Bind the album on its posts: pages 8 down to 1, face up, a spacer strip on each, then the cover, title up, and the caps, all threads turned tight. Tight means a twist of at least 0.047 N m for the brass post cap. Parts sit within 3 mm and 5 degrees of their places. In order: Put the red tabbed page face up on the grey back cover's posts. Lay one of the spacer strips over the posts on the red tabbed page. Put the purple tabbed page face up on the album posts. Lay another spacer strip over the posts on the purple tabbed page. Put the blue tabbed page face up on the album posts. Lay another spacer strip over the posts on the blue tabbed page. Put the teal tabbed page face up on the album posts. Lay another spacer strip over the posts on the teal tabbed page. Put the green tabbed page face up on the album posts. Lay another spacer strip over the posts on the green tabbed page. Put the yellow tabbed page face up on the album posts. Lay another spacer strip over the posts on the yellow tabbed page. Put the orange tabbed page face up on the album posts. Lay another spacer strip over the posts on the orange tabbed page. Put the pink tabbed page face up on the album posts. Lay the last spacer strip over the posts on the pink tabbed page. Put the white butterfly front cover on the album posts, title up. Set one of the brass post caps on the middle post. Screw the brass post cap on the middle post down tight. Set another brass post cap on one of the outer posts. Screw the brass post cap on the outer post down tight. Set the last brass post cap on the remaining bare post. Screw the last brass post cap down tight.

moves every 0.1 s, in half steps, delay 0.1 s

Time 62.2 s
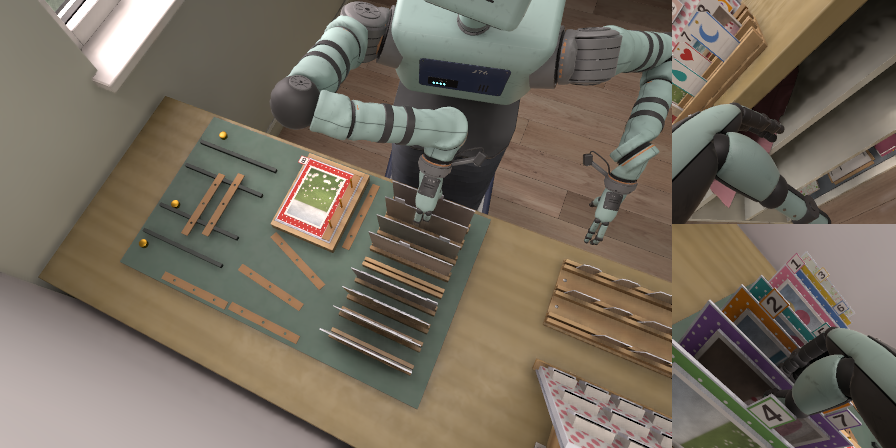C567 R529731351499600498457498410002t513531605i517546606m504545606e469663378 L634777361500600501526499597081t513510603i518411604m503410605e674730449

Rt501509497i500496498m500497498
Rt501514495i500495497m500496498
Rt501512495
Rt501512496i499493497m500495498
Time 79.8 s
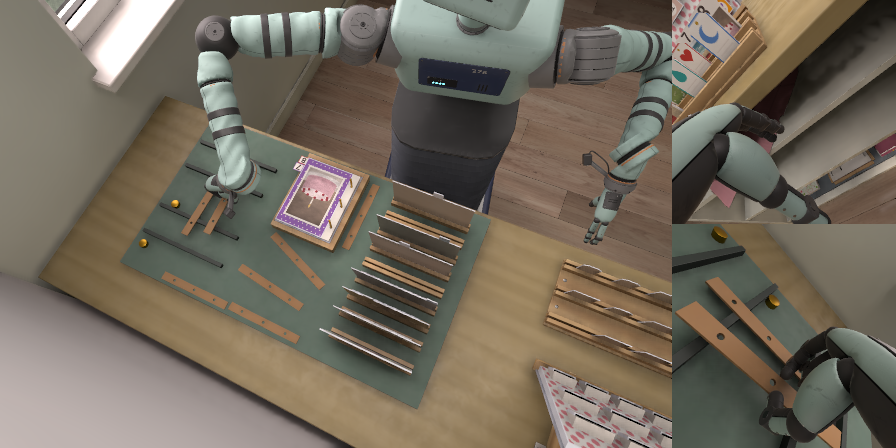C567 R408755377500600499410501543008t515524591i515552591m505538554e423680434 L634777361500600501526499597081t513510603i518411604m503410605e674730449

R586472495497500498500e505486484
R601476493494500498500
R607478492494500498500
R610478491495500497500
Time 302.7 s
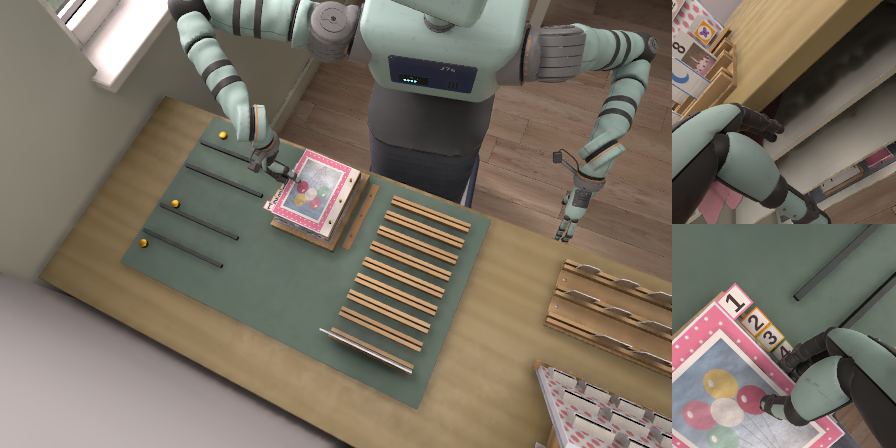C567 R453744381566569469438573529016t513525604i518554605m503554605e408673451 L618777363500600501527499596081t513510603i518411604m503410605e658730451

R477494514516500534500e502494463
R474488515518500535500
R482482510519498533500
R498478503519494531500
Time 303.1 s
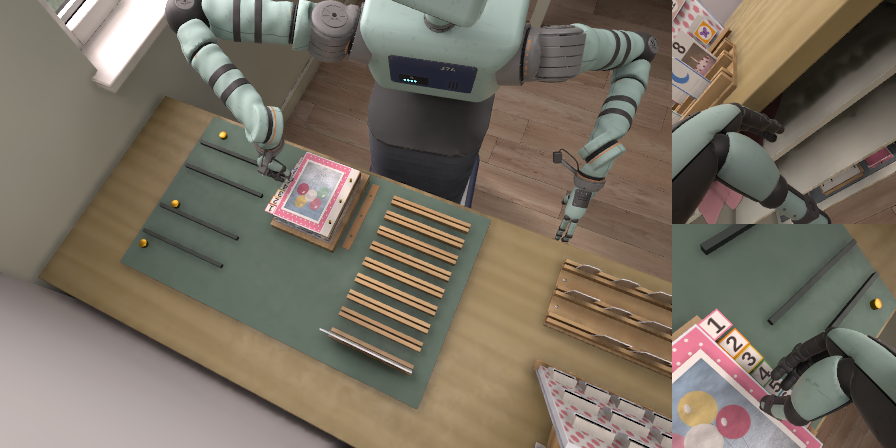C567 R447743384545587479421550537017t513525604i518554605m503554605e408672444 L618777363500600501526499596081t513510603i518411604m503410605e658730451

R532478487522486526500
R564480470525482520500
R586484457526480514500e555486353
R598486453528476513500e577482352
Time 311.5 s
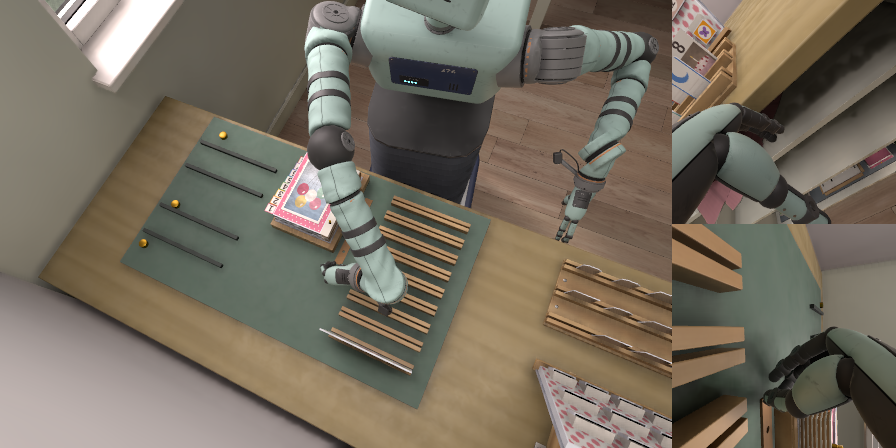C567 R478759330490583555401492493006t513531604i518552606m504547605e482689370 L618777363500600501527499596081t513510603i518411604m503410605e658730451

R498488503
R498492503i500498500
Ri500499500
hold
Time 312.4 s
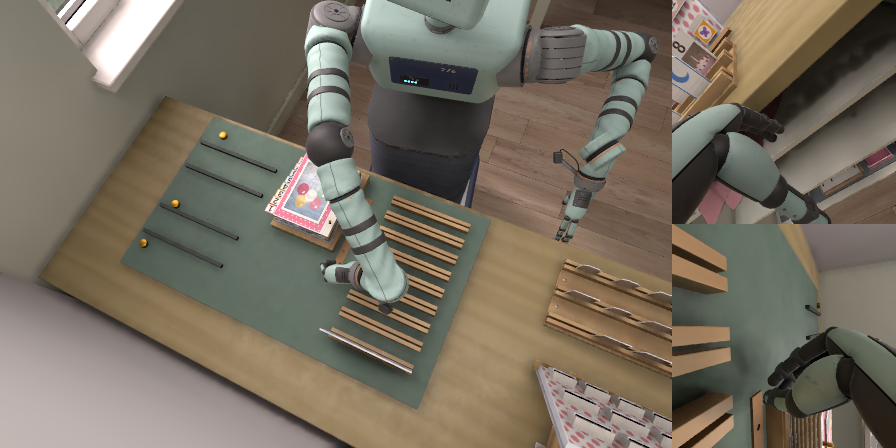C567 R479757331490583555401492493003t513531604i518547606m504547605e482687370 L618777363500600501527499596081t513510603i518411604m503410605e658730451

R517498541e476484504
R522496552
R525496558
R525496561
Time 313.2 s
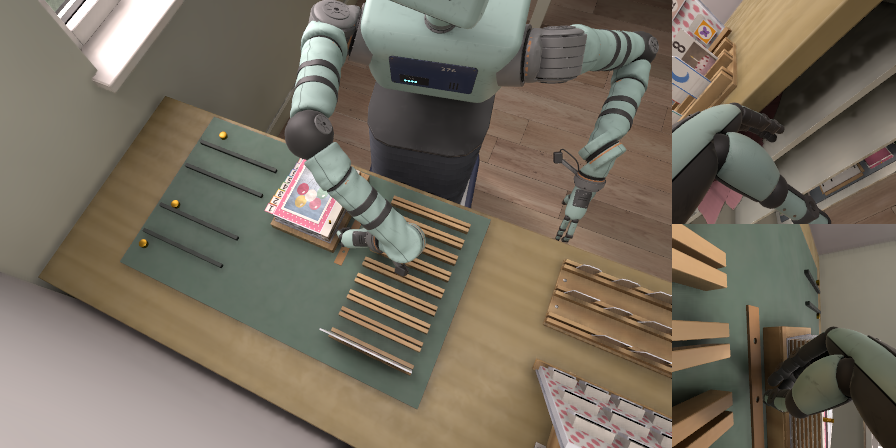C567 R488758352489583554401492493003t513531604i518547606m504547605e473679372 L618777363500600501527499596081t513510603i518411604m503410605e658730451

R505512518
R502508508
R499506502
R497504498
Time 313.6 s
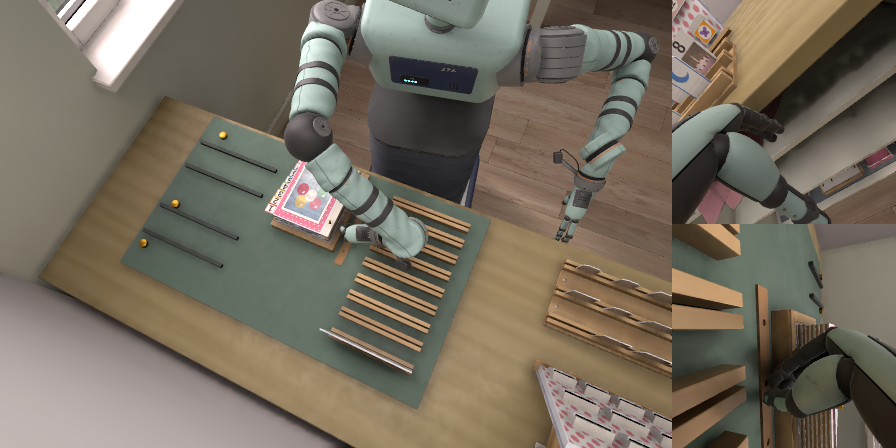C567 R489760355490583555401492493003t513531604i517547605m504547605e472681371 L618777363500600501527499596081t513510603i518411604m503410605e658730451

R494502491
R489502479500498500500i501501500
R484502469
R480500464i501503501
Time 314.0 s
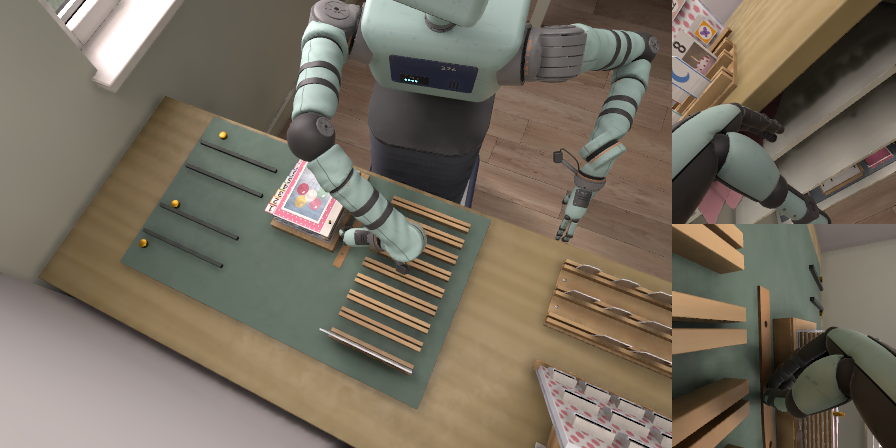C567 R488760352489583555401492493002t513531604i517544604m504547605e473681371 L618777363500600501527500596081t513510603i518411604m503410605e658730451

R480500461i501505502
R479502463i501506502
R480502464i501507502
R479502463
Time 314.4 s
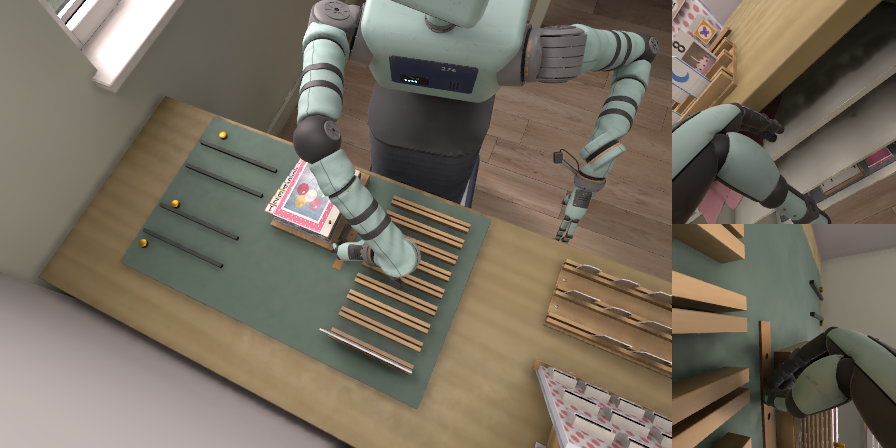C567 R484760343489583555401492493002t513531604i517544604m504547605e476683371 L618777363500600501527499596081t513510603i518411604m503410605e658730451

R479502463i502507502
R479502463i502507503
R481498462i501504502
R483498468
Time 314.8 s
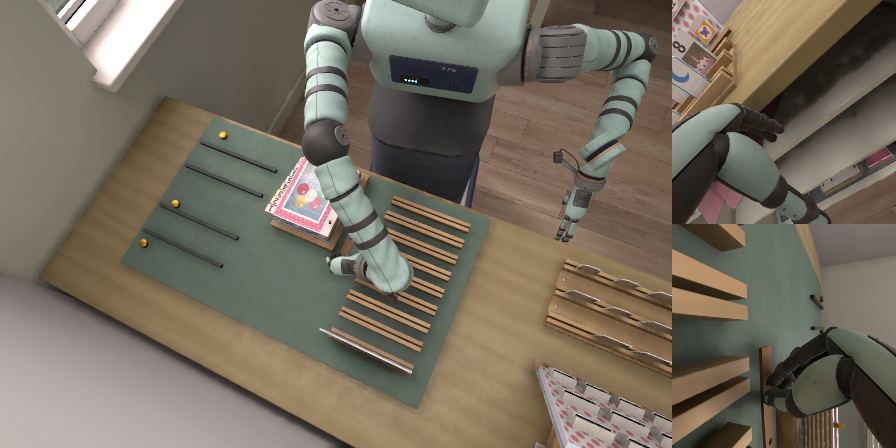C567 R480760335489583555401492493003t513531604i518546605m504547605e479686370 L618777363500600501527500596081t513510603i518411604m503410605e658730451

R485498474
R491490485
R494484494i500503500
R497482501i500500499
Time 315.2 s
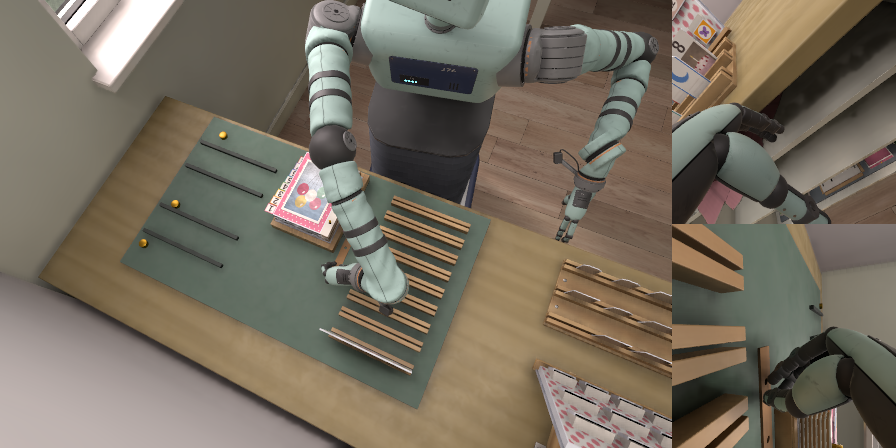C567 R478759330489583555401492493005t513531604i518549606m504547605e483690370 L618777363500600501527499596081t513510603i518411604m503410605e658730451

R498484503i500498499
R500490504i500498500
hold
R499496502
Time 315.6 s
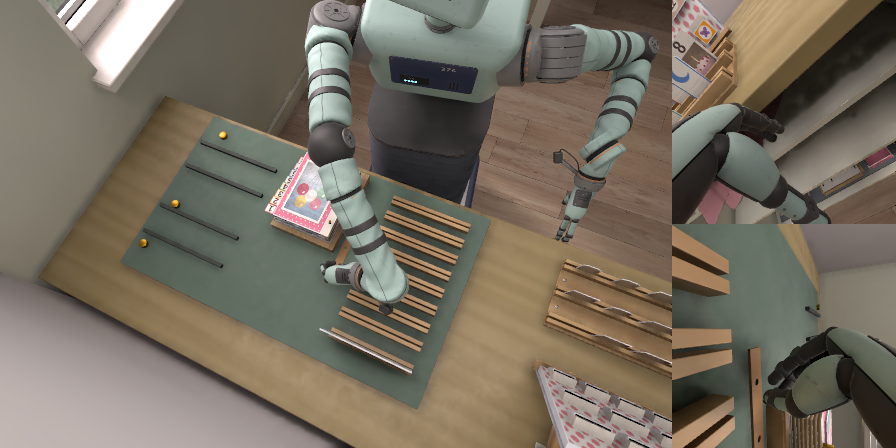C567 R478757330489583555401492492004t513531604i518548606m504547605e482688370 L618777363500600501526499596081t513510603i518411604m503410605e658730451

hold
hold
R501498510
R504498519
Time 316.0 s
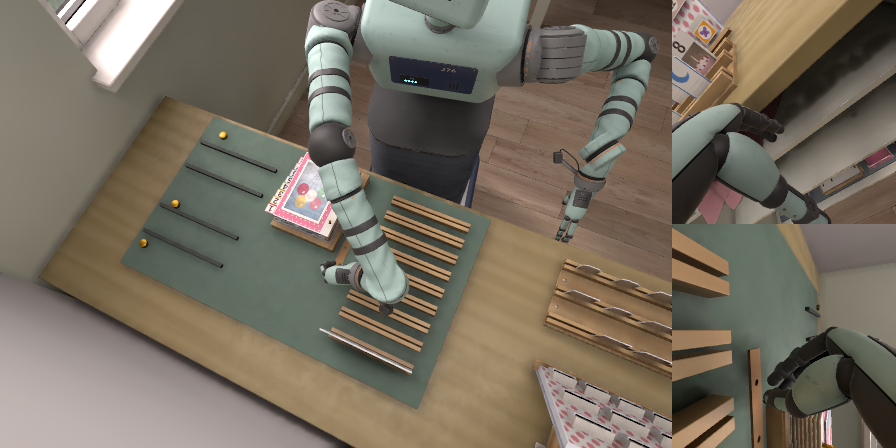C567 R478757330489583555401492492003t513531604i518547606m504547605e482688370 L618777363500600501527499596081t513510603i518411604m503410605e658730451

R510496532e477486502
R514496545
R516498550
R515502547
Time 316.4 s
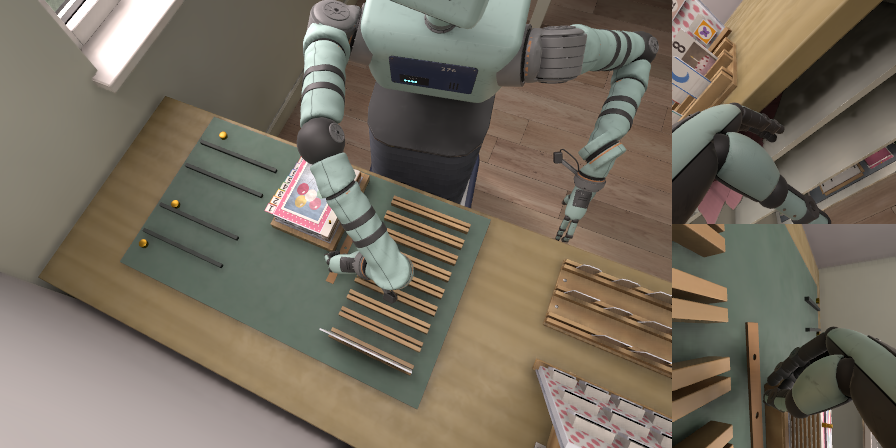C567 R481757337489583554401492492003t513531604i518547606m504547605e478684371 L618777363500600501527499596081t513510603i518411604m503410605e658730451

R511508535
R507512523
R501510513
R500508504
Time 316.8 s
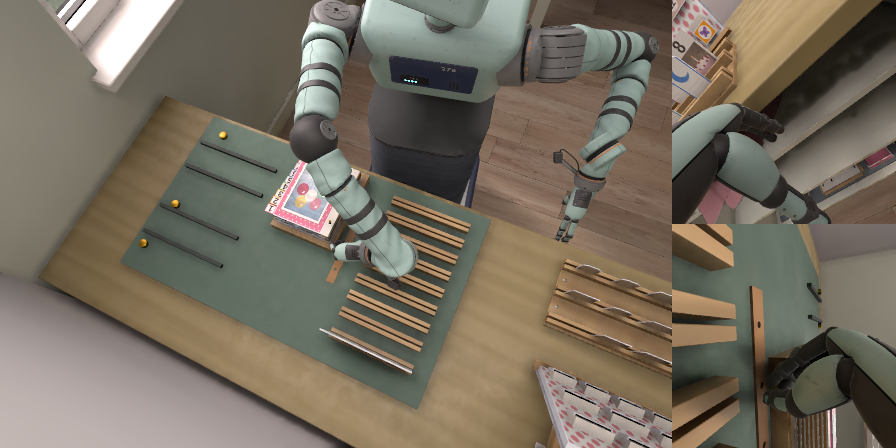C567 R483759344489583555401492492003t513531604i518547606m504547605e474682371 L618777363500600501526499596081t513510603i518411604m503410605e658730451

R497506501
R495504497
R492504490m500502501
R489504484i500501500
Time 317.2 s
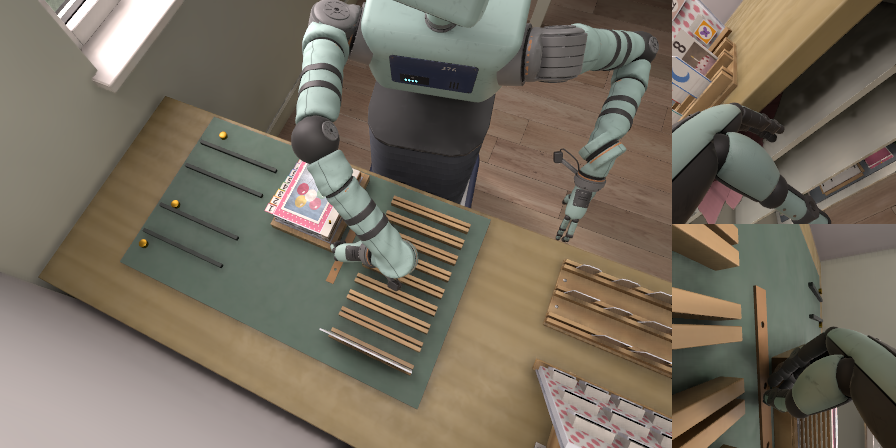C567 R483760343489583555401492493002t513531604i517546605m504545604e475683371 L618777363500600501527500596081t513510603i518411604m503410605e658730451

R486504477m500503501
R485502474
R485502472i501503501m500504502
R485502472i501503501
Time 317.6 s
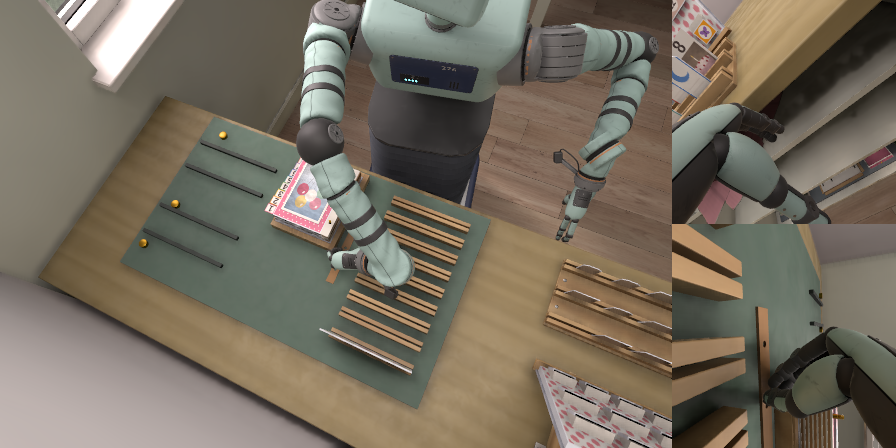C567 R481760338489583555401492493002t513531604i517545605m504546605e477685370 L618777363500600501527499596081t513510603i518411604m503410605e658730451

R485502474i501504501m500501501
R485502474m500499499
R487500475i502505501
R490496482
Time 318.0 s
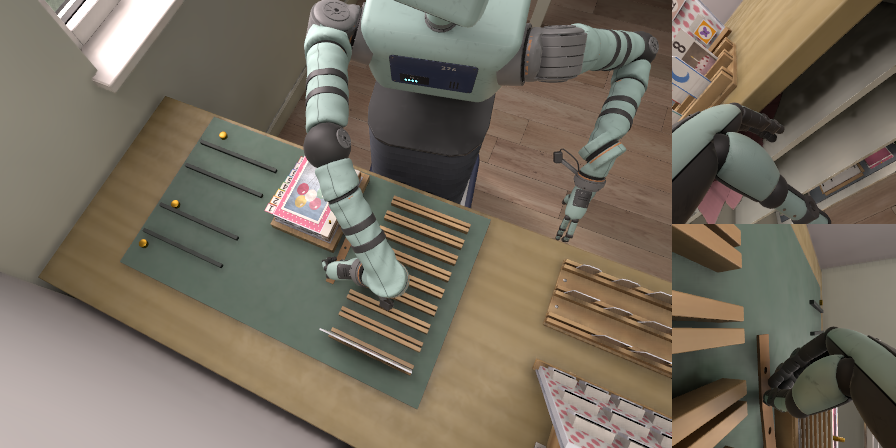C567 R478760333489583555401492493003t513531604i517545604m504548606e480688370 L618777363500600501527500596081t513510603i518411604m503410605e658730451

R492490490i502504502
R495484497498500499500i500500501
R499480502i499498500
R501482503
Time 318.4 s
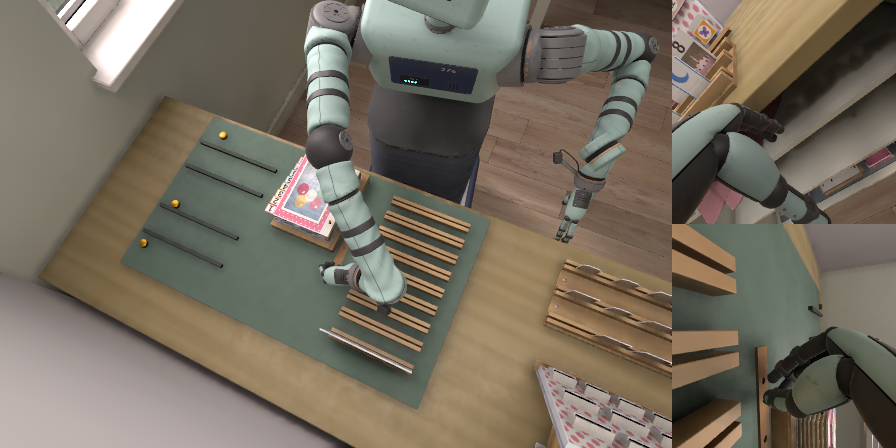C567 R477759330490583555401492493005t513531604i519549606m504547605e481689370 L618777363500600501527499596081t513510603i518411604m503410605e658730451

R498490503i499498499
hold
hold
hold
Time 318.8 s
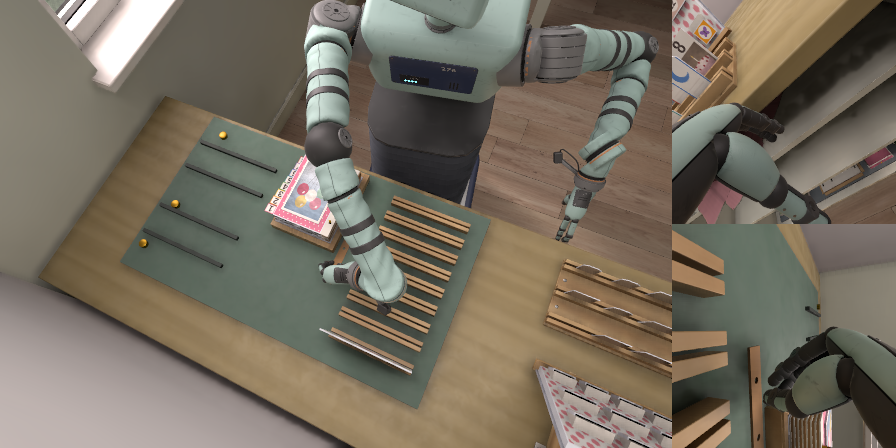C567 R477757330490583555401492493003t513531604i518547605m504547605e481687370 L618777363500600501526499596081t513510603i518411604m503410605e658730451

hold
hold
hold
R500498504
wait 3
R498494503498502499500i500501500
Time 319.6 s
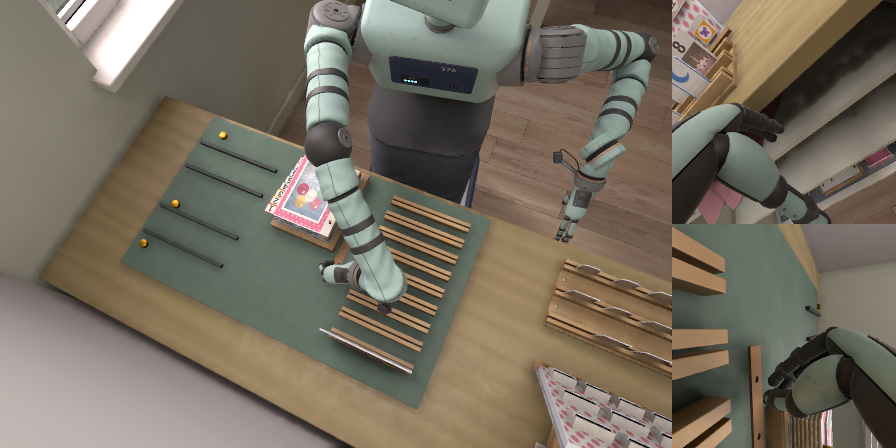C567 R477757330490583555401492493003t513531604i517547605m504547605e481687370 L618777363500600501527499596081t513510603i518411604m503410605e658730451

R498492503497502501500
R498490503496504500500
R497490505494506501500
R497492505494504501500
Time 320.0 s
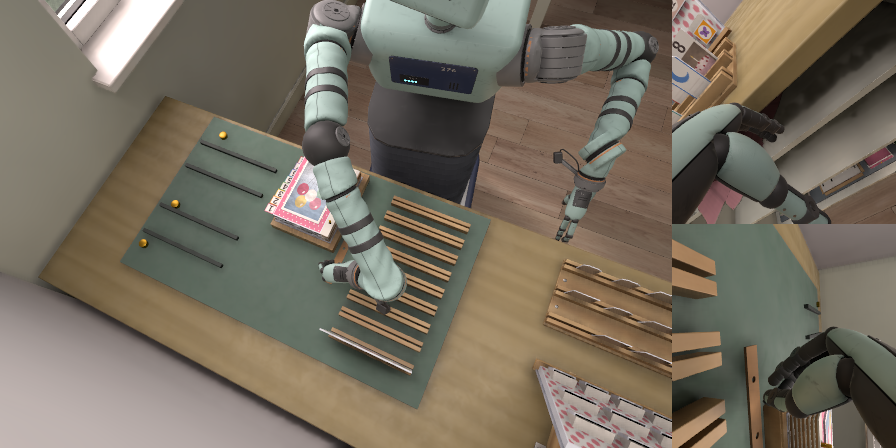C567 R477756330491584553400492495004t513531604i517548605m504547605e480686370 L618777363500600501527499596081t513510603i518411604m503410605e658730451

R498494503496504500500
hold
R500496504
hold
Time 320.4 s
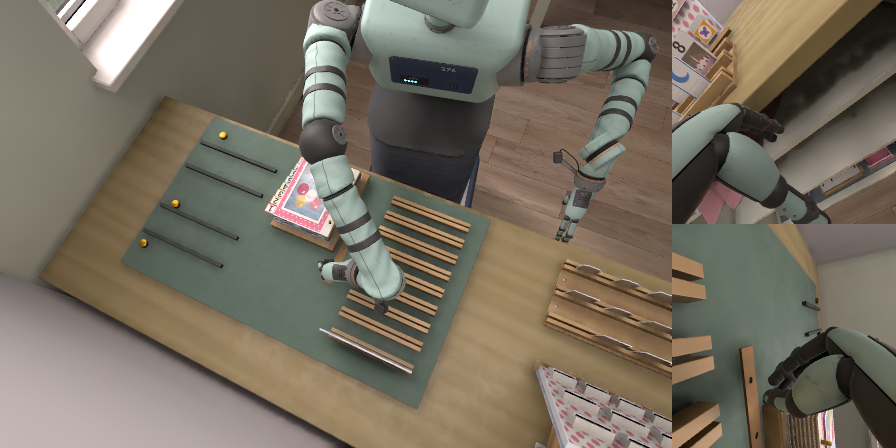C567 R477756330492586551400492498004t513531604i517548605m504547605e479685370 L618777363500600501527499596081t513510603i518411604m503410605e658730451

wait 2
Rt500495501i500506502m500498498
Rt499483502i499520503m501490488
Rt500469501i497533500m501486472
Rt500467499i496534497m500492464
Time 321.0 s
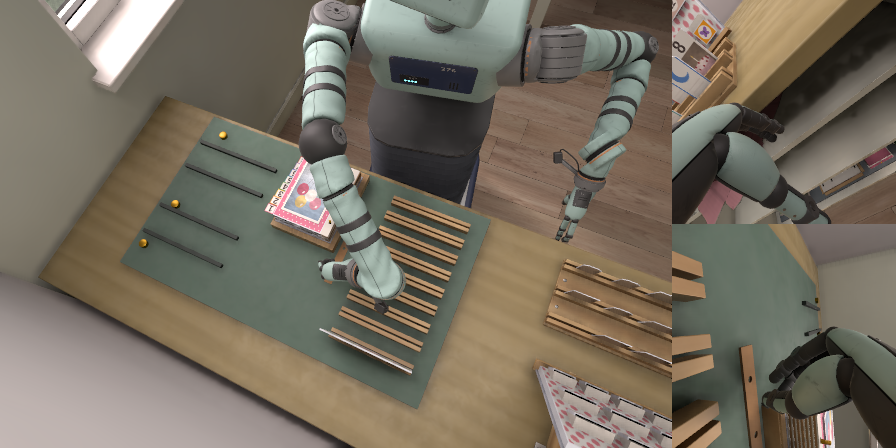C567 R477755331492586551400492498011t512526605i517555607m505544601e478685370 L618777363500600501527499596081t513510603i518411604m503410605e658730451

Rt501473497i498523496
Ri498511497
Rm501500496
Rm501501496
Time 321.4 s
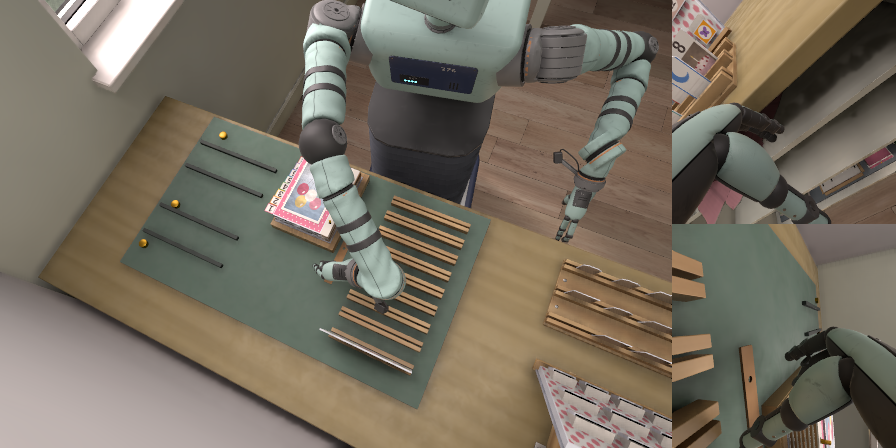C567 R477755331492586551400492498057t513492604i514588604m505536566e478685370 L618777363500600501527499596081t513510603i518411604m503410605e658730451

hold
Rm500501498
Rt500505501i499494501
R498496503497502501500t500509499i499489497
R498494503493506500500t500512495i500484490
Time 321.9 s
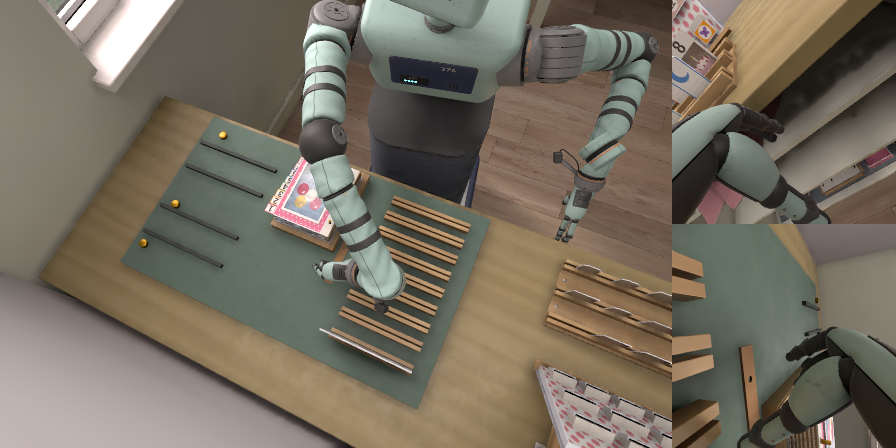C567 R477755331492586551400492498056t513492604i513585605m505537562e478685370 L618777363500600501527499596081t513510603i518411604m503410605e658730451

R497492505486514500500t500513488i500487487
R495490508480520502500t500511488i501490490
R495488508476524501500t500511491i501490495
R495488508474526500500t501511496i501491499
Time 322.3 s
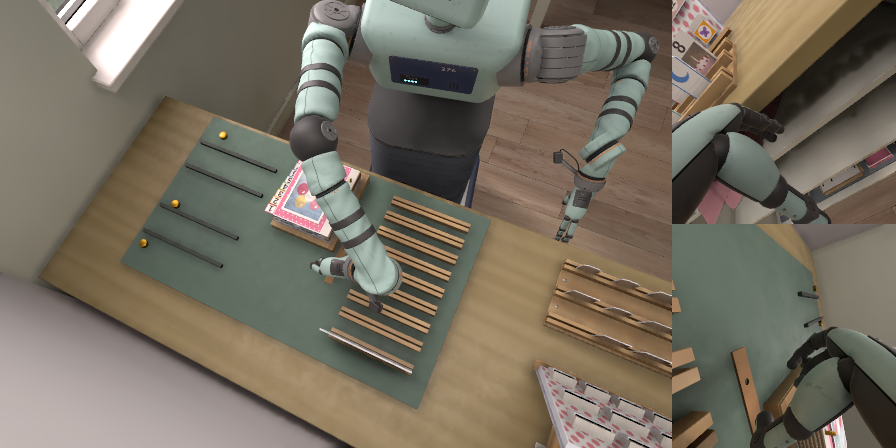C567 R477754331496591541401491510031t513508593i513567592m505537562e474682371 L618777363500600501527499596081t513510603i518411604m503410605e658730451

R494488510471526501500t501509498i500495500
R495488511471526501500t500504499i500497500
R496488510474526500500
R495490508477524502500e463504510
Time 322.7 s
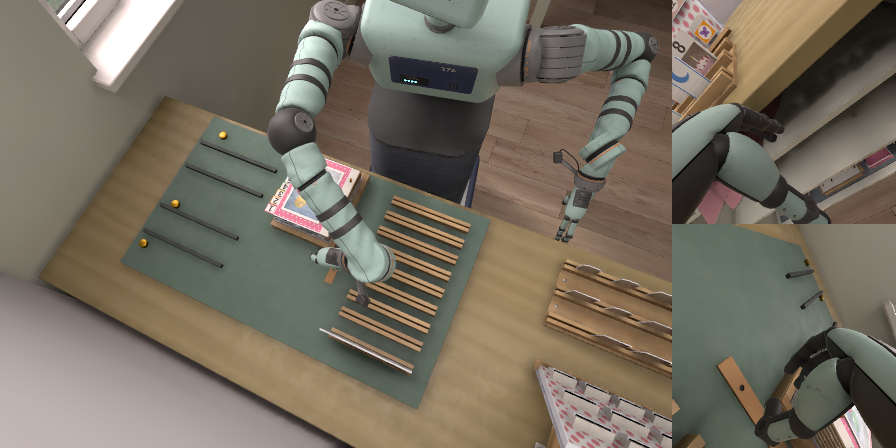C567 R476752332502598520405496531018t514518590i514560592m505537562e465678373 L618777363500600501527499596081t513510603i518411604m503410605e658730451

R496492507483518501500t500501500e472506506
R497494505488512500500t500499500i500497499
Ri500500501
Rt501501500i500501500
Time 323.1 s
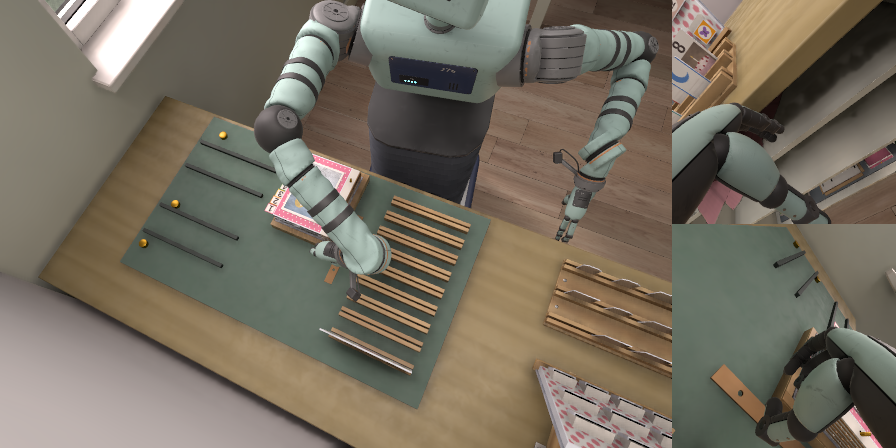C567 R476751332503600508410499543017t513518590i514558591m505537562e458678375 L618777363500600501527499596081t513510603i518411604m503410605e658730451

R501498503500500500500
Rt500502500
hold
R498502503
R499510502
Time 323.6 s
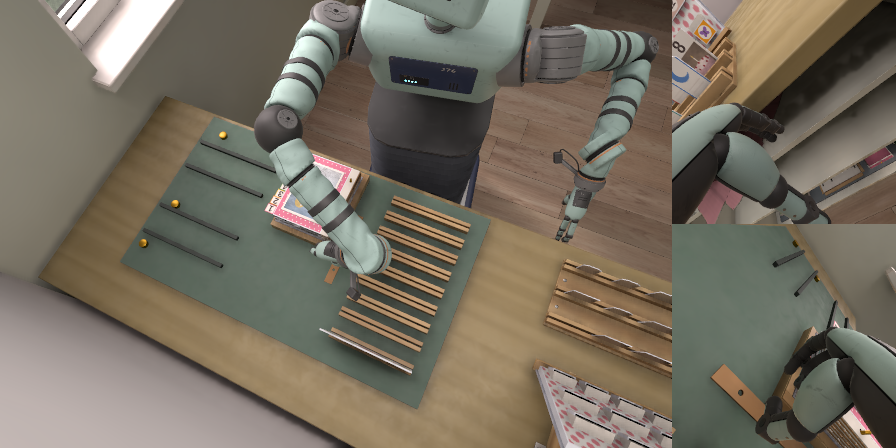C567 R476752332503600508410499543017t514519590i514560591m505537562e458678375 L618777363500600501527499596081t513510603i518411604m503410605e658730451

R499522502
R499534502498500499500
R499538502
R499538502
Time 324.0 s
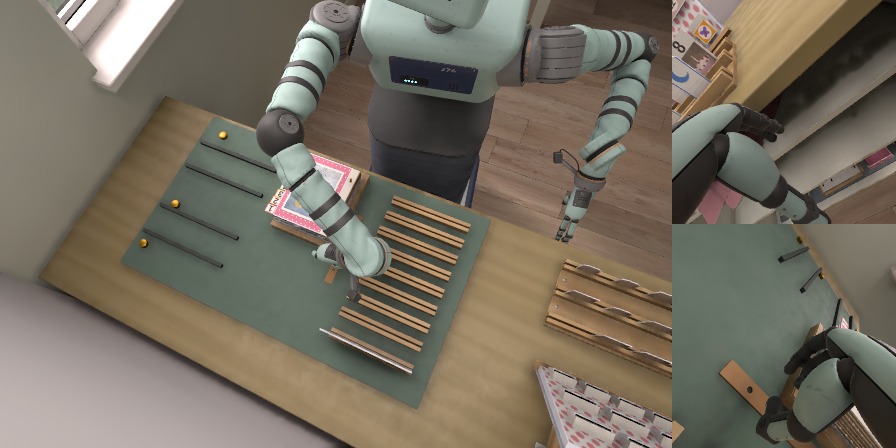C567 R476757332503600508410500543017t514519590i514560591m505537562e459682374 L618777363500600501527499596081t513510603i518411604m503410605e658730451

R499532502
R499522502
R499512502
R500504504
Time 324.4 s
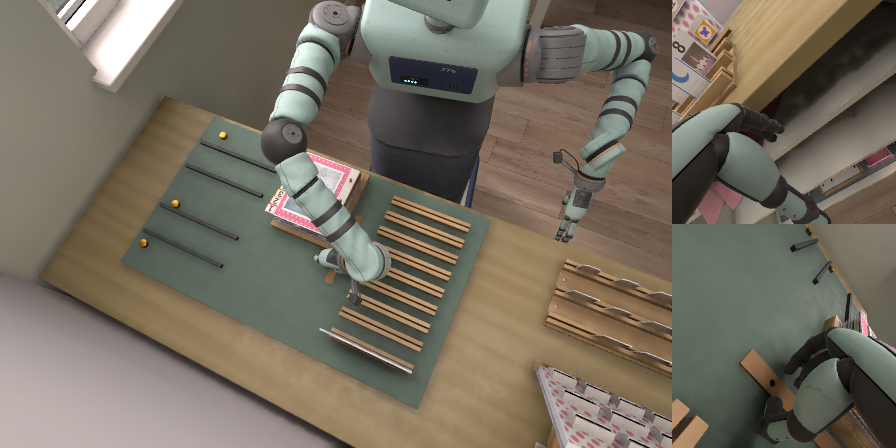C567 R476764332504600508410500543017t514519590i514560591m505537562e459687373 L618777363500600501527499596081t513510603i518411604m503410605e658730451

R500500504
Ri500500501
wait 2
Rt501504500i500497501
Rt501505500i500496501
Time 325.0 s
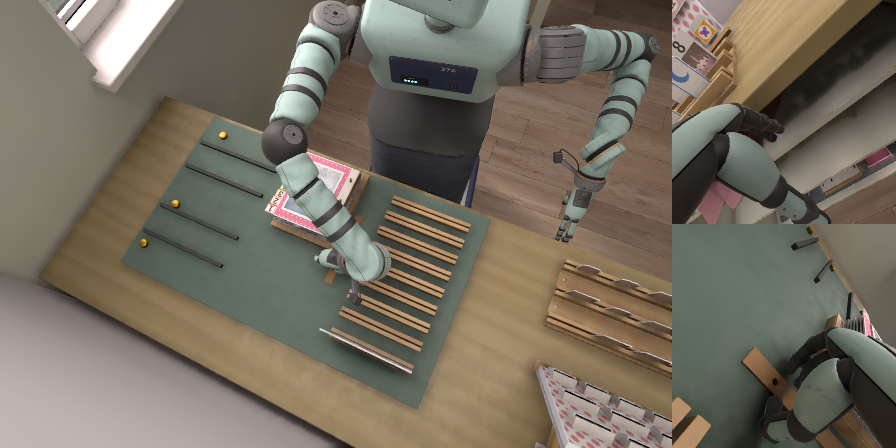C567 R476765332503600508410500543016t514519590i514560591m505537562e459688373 L618777363500600501526499596081t513510603i518411604m503410605e658730451

Ri500496501
Ri500496500
Ri500495500
Rt500501500
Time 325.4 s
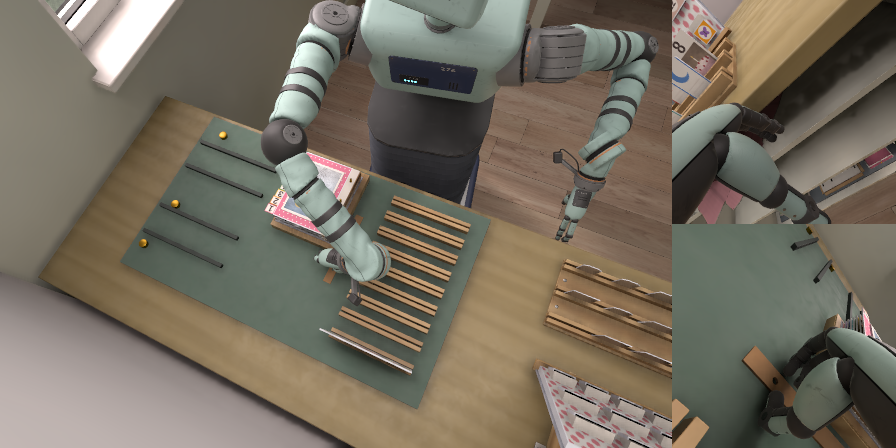C567 R476765332503600508410500543010t515524590i514557591m505537562e459688373 L618777363500600501527499596081t513510603i518411604m503410605e658730451

Rt500502500i500496500
Rt500502500i500496501
Rt500497500
Rt500499500i500499500
Rt500502499i500498499m500500498
Rt500504499i500497499m500500497
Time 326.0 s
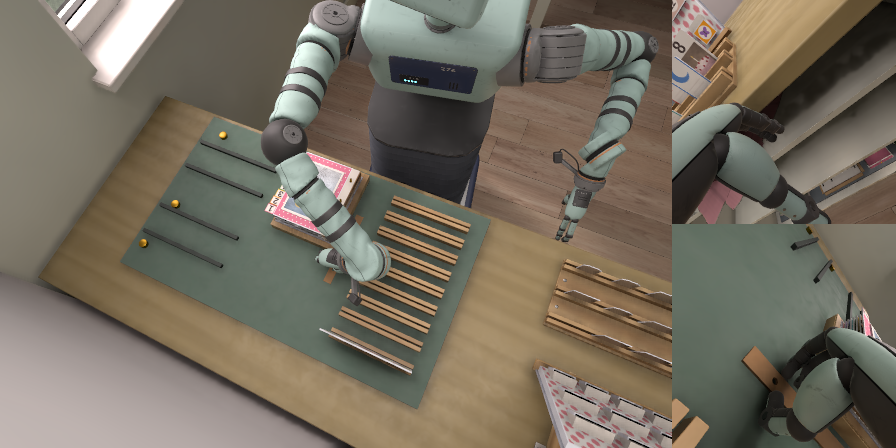C567 R476765332503600508410500543008t515524590i515553591m505537562e459688373 L618777363500600501527499596081t513510603i518411604m503410605e658730451

hold
Rm500500497
hold
Rm500500497
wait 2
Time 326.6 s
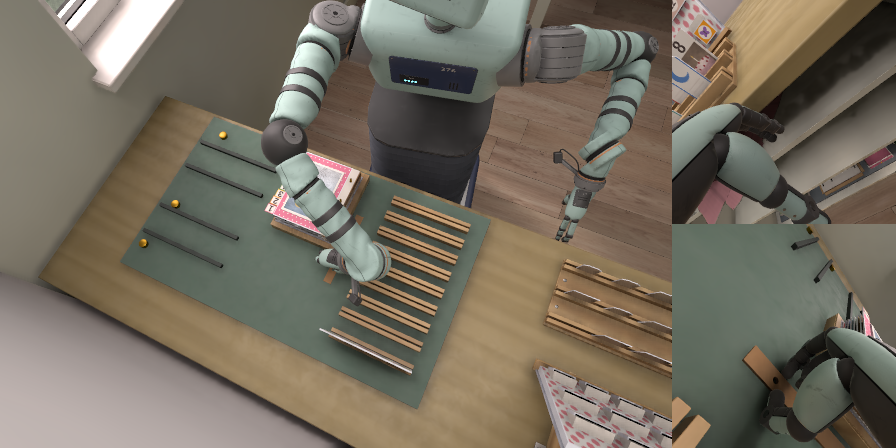C567 R476765332504600508410500543007t514525590i515553591m505537557e459688373 L618777363500600501527499596081t513510603i518411604m503410605e658730451

Rm500500498
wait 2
R498498499
R497496498
R493496489496500502500
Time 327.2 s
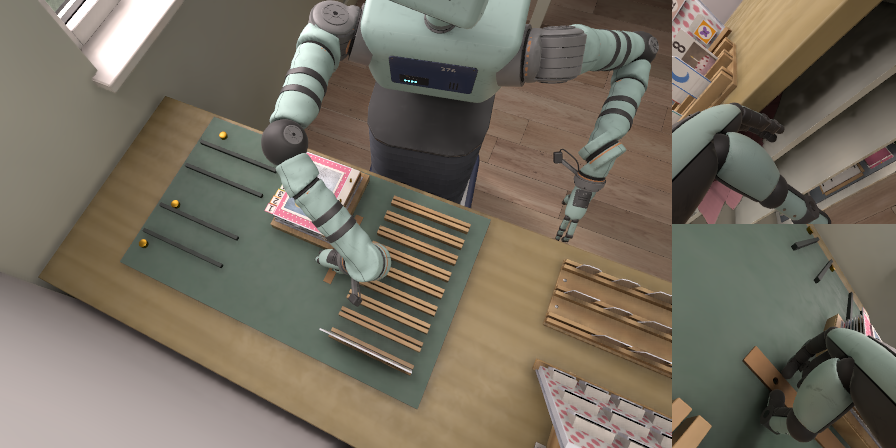C567 R476765332504600508410500543007t514525590i515553591m505537555e459688373 L618777363500600501526499596081t513510603i518411604m503410605e658730451

R488496478491500504500
R483496470490500505500
R483498468490500505500t501504499i501496499m500501499
R483498468488500504500
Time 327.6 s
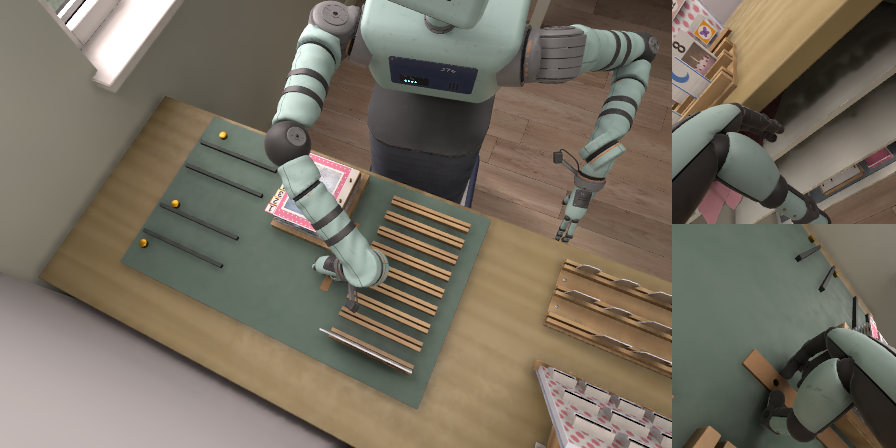C567 R473765326500600502410500543007t514525590i515553591m505537555e461688373 L618777363500600501527499596081t513510603i518411604m503410605e658730451

R484498469488498504500
R485498474491498504500
R488498481493500503500
R494498491
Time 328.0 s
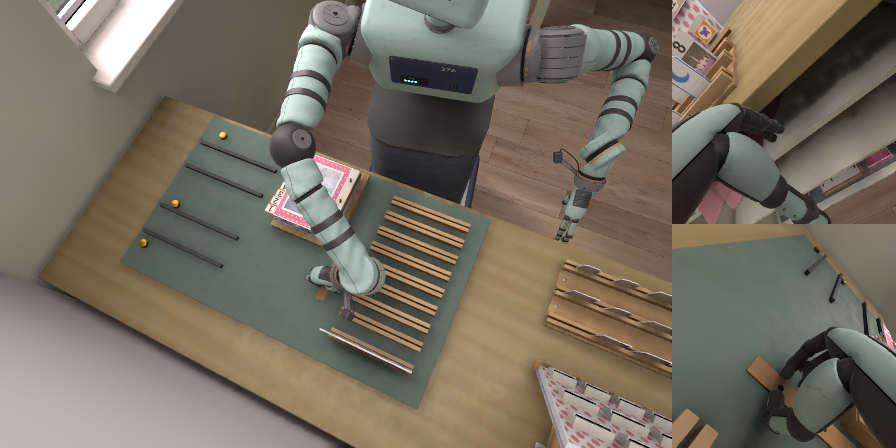C567 R470765319498600495409500542008t514525591i515553592m505538554e463690372 L618777363500600501526499596081t513510603i518411604m503410605e658730451

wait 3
Rt500502499i500498499
Rt499500500i500499500
Rt500499500i500501500
Rt500498500i500502500
Rt500497500i500503500
Rt499495500i499506500m500500502
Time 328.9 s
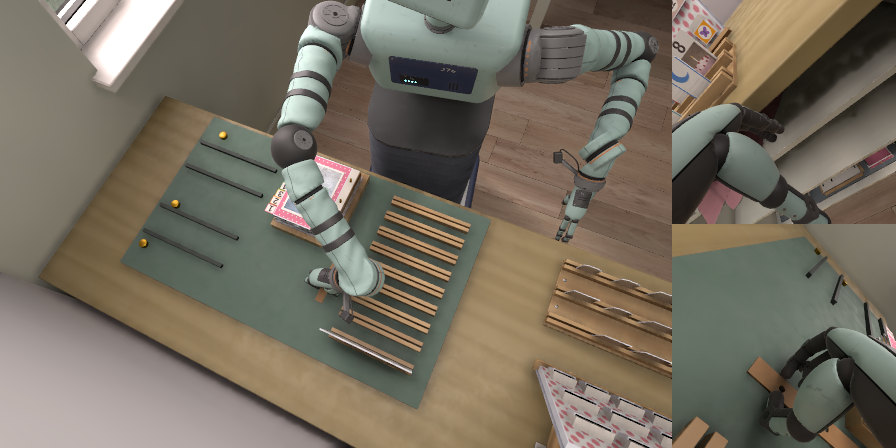C567 R470765318497600494410500543009t514524591i515554592m505538554e464690372 L618777363500600501527499596081t513510603i518411604m503410605e658730451

Rt500496500m500499504
Rt500497500m500499506
Rm500499506
hold
